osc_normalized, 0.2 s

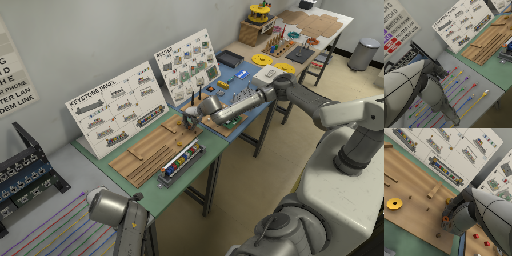R 720 -212 28, 0 0 -100, 100 1 0, 9, tips 16 35 134, 26 62 135, 7 60 135, -11 44 69. L 562 397 191, -1 0 -100, -98 21 0, 104, tips 9 10 133, 25 -112 135, 6 -113 135, -11 -113 131. Base. Camera 122 562 995, 43 -57 -71, -77 -64 5

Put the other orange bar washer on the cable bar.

[0.005, 0.004, 0.128, 0.000, 0.000, 0.000, 1.00, 0.000, 0.000, 0.000, -0.005, -0.009, -0.001, -0.001, -0.009, 0.000, 0.000, 0.000, -0.015, 0.000, 0.000, 0.000, 0.000, 0.000, 0.000, -1.00, 0.000, 0.000, 0.000, 0.000, 0.000, 0.000, 0.000, 0.000, 0.000, 0.000, 0.000, 0.000, 0.000, 0.000, 0.000]
